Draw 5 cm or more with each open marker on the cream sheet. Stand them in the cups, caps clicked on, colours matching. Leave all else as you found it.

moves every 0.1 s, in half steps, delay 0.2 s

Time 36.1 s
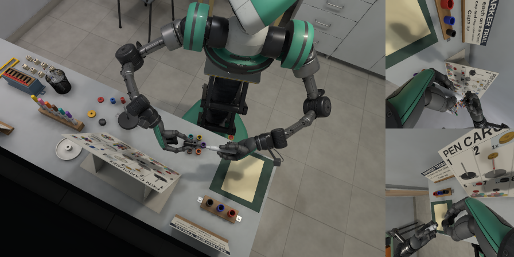C564 R507703335597523494479575438013t515534624i524561625m507562625r490542558l479541552e446702432 L541711332403477506523407527011t515467625i524441625m506440625r490458559l479460554e657722390

L515508501485512473500
L521512501479516464500
L526514499473518458500
L525514501472520455500
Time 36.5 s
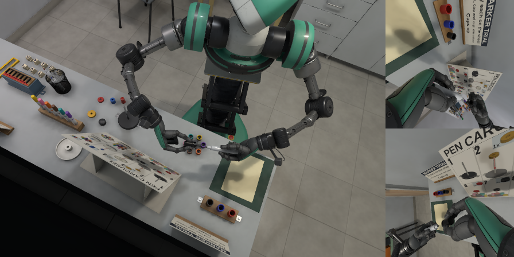C564 R508703335597523494478575438013t515534624i524561625m507562625r490542558l479541552e447702432 L543713333401487511516406531011t515467625i524441625m506440625r490458559l479460554e658719388

L523514500473520453500t499494498
L523514500473520453500
L524514498471522453500r499500499
L524512498471522453500t500493498m500504499l500499499
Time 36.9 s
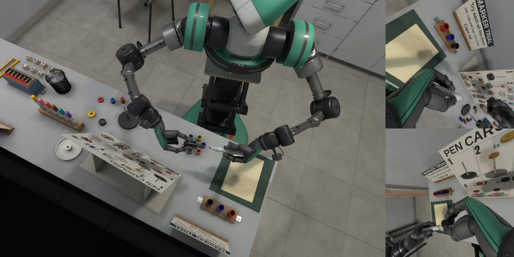C564 R508703335597523494478575438013t515534624i524561625m507562625r490542558l479541552e447702432 L549717333405520523493413548011t515467625i524441625m506440625r490458559l479460554e659712382

L522512498473520453500
L522514498472520455500r500500499
L522514498472520455500m500504498
L522514498473520453500
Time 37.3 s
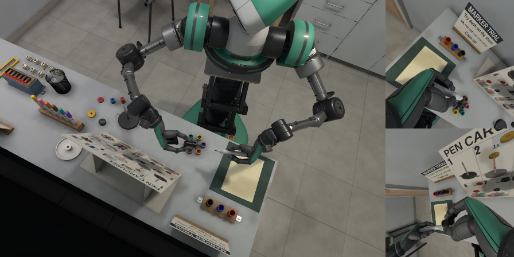C564 R508703335597523494478575438013t515534624i524561625m507562625r490542558l479541552e447702432 L554721333421555528475429566011t514466624i524441625m506440626r490458559l478459553e657705376

L522514500473520453500
L522516500471520453500e484472479
L521518501471520453500e484472481
L519518501472520455500
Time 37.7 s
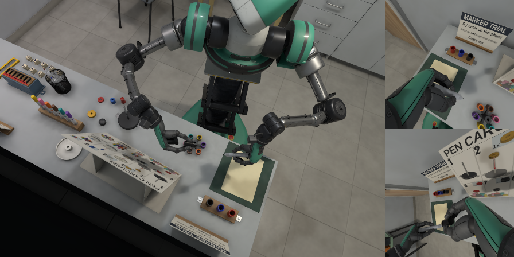C564 R508703335597523494478575438013t515534624i524561625m507562625r490542558l479541552e447702432 L560726332447581524466454582011t514466624i524441625m506440625r490458558l478459553e654700372

L519518501474520456500
L519522501474520456500
L515526501477516464500
L512534502484512475500
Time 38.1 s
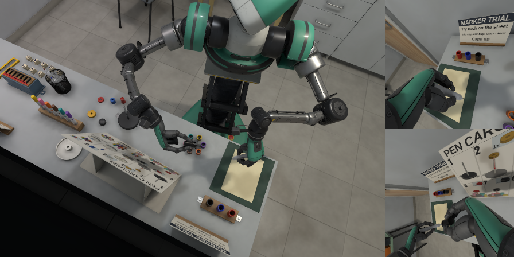C564 R508703335597523494478575438013t515534624i524561625m507562625r490542558l479541552e447702432 L565730332479597512468482593011t514466624i524441625m506440625r490458558l478459553e650696369

L508532501490506486500
L504526501
L500514500
L500504500500500500500
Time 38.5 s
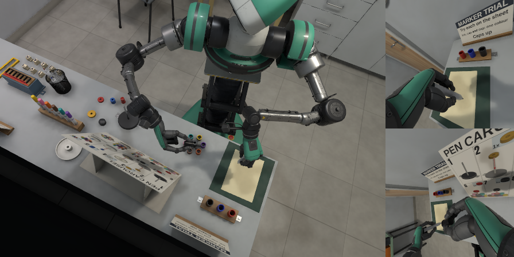C564 R508703335597523494478575438013t515534624i524561625m507562625r490542558l479541552e447702432 L568736332498600501475499597011t514466624i524441625m506440625r490458558l478459553e648696368

L500500500
Lt501493498r500499499l500500499
hold
L498502499
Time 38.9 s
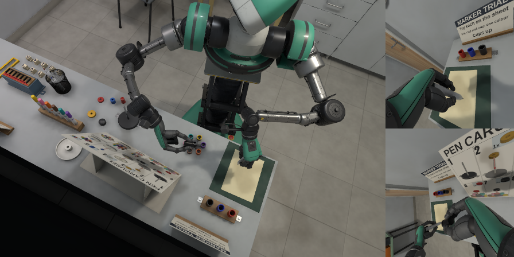C564 R508703335597523494478575438013t515534624i524561625m507562625r490542558l479541552e447702432 L569738331500600500475500597011t514466624i524441625m506440625r490458558l478459553e648696368

L496508499501500498500
L493518495
L490528492501500496500
L490532492
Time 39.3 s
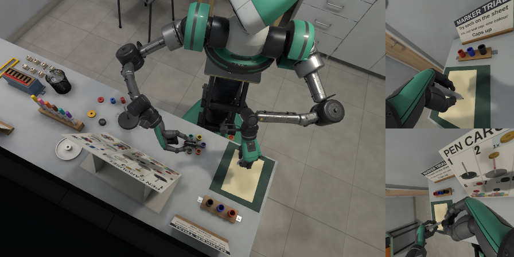C564 R508703335597523494478575438013t515534624i524561625m507562625r490542558l479541552e447702432 L568739331500600500475500597011t515466624i524441625m506440625r490457557l478459552e647697368

L493532491499500497500e488504498
L497526492
L499522491
L502518488
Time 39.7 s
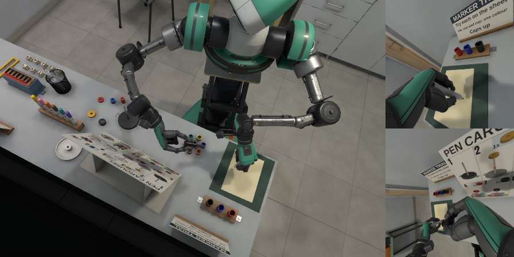C564 R508703334597523494478575438013t515534624i524561625m507562625r490542558l479541552e447702432 L566746329503600500475500597011t515466624i524441625m506440625r490457557l478459552e644698367

L505512481
L508506473
L511504466
L511502459
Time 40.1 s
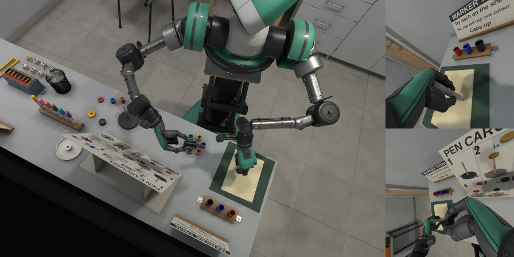C564 R508703335597523494478575438013t515534624i524561625m507562625r490542558l479541552e447702432 L567749326502600500475501597011t515466624i524441625m506439625r490457557l478459552e644699367

L512502457
L511502459
L511500459
L511500459
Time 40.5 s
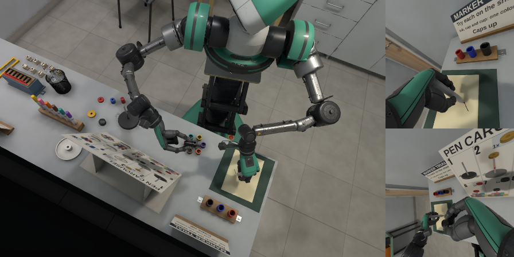C564 R508703335597523494478575438013t515534624i524561625m507562625r490542558l479541552e447702432 L569749319502600500475500597011t515466624i524440625m506439625r490457557l478459552e644699367

L510502461
L508502469
L507502477e498492495
L503502486
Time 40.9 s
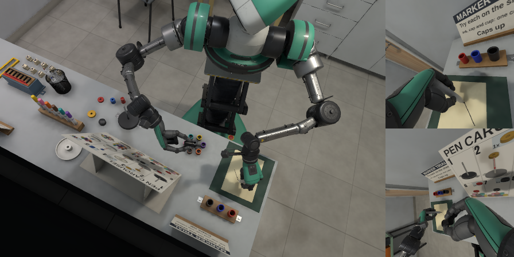C564 R508703335597523494478575438013t515534624i524561625m507562625r490542558l479541552e447702432 L571749310502600501475500597011t515466624i524441625m506439625r490457557l478459552e644698367

hold
hold
hold
hold
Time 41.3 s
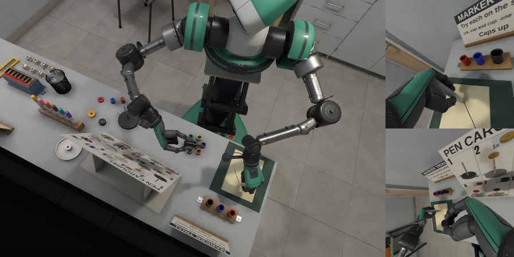C564 R508703335597523494478575438013t515534624i524561625m507562625r490542558l479541552e446702432 L572749308502600500475500597011t515467624i524441625m506440625r490457557l478459552e644697366

L500492500
L500484500
L500470500
Rt502507498i500497499m499497499 L499458502
L499450504501500503500
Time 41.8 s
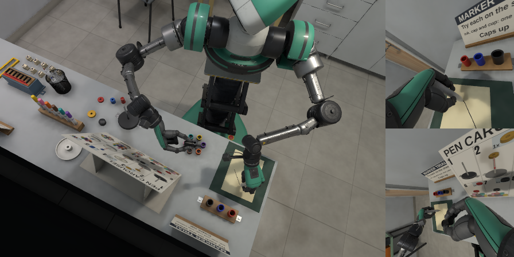C564 R508703335597523494478575438013t515534624i524561625m507562625r490542558l479541552e446702432 L572748308502600500475500597011t515466624i524441625m506440625r490457557l478459552e644696366

L496450505505496508500
L489456511511490517500
L483462517517484528500
L478468524522480538500e511502504
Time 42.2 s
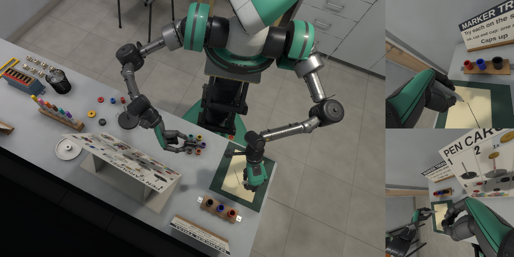C564 R508703335597523494478575438012t516534624i524561625m506562625r490542558l479541552e446702432 L571739308500600501474499597011t515466624i524441625m506440625r490457557l478459552e645694366

L475470527526478544500e514506508
L473472531527476547500
L473472531527476547500
Rt500506498i499496499 L473474531527476547500
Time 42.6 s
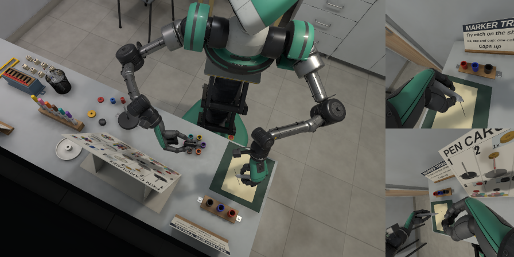C564 R508703334597523494478575438012t516534624i524561625m506562625r490542558l479541552e446702432 L567733312479597512466482592011t515466624i524441625m506440625r490457557l478459552e646694366

L472474530527476547500
L471476532528476545500
L473476532526476544500
L472478534525476546500
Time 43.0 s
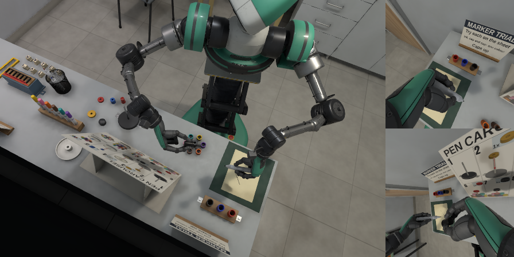C564 R508703335597523494478575438012t516534624i524561625m506562625r490542558l479541552e447702432 L559726320443578523463449578011t515466624i524441625m506440625r490457557l478459552e650699369

L470478534527476547500e522528526
L468476528527476547500
L465474525527476547500
L462476522527476547500
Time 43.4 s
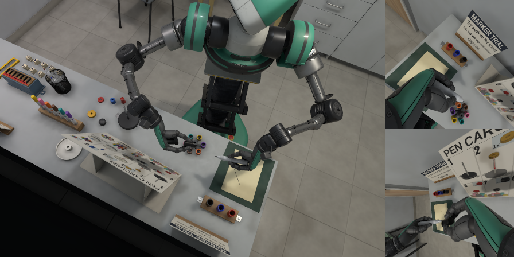C564 R508703335597523494478575438012t516534624i524561625m506562625r490542558l479541552e447702432 L552720327417551524471426560011t515466624i524441625m506440625r490457557l478459552e654705374

L461476519527476547500
L461476519525478546500
Rt499506498 L463478518523478541500
L471482515518484532500
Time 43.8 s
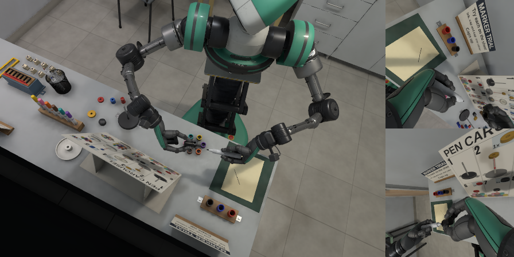C564 R508703335597523494478575438012t516534624i524561625m506562625r490542558l479541552e447702432 L544714331403518515490409541011t515466624i524441625m506440625r490457557l478459552e655712379

L481488510511488521500
L490494505507494511500
hold
hold
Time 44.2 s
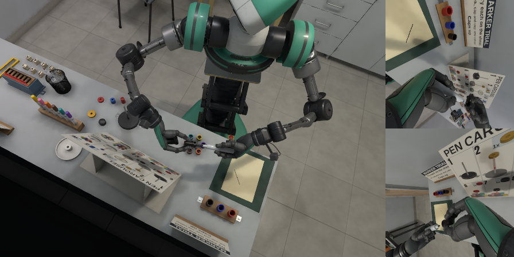C564 R508703335597523494478575438012t515534624i524561625m506562625r490542558l479541552e447702432 L538709333400493503508404528011t515466624i524441625m506440625r490457557l478459552e654718384

hold
R504498500t501511497i499494498m500495498
R509498499499500502500t502517494i498491497m500492497
R517498500500502504500t502517494r499501499l500500499
R523498500500502506500m500492497
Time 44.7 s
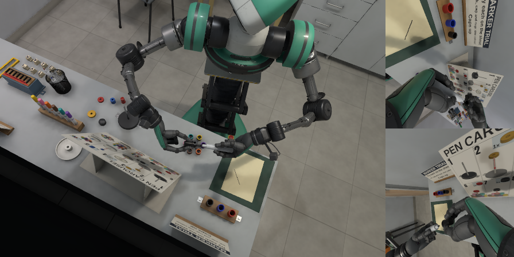C564 R508703334597523494478575438012t515534624i524561625m506562625r490542558l479541552e447702432 L537709333400491502509404527011t515466624i524441625m506440625r490457557l478459552e654719384

R528500500500502506500i499491497r500501499
R530502499500500506500
R530504499
R530506499
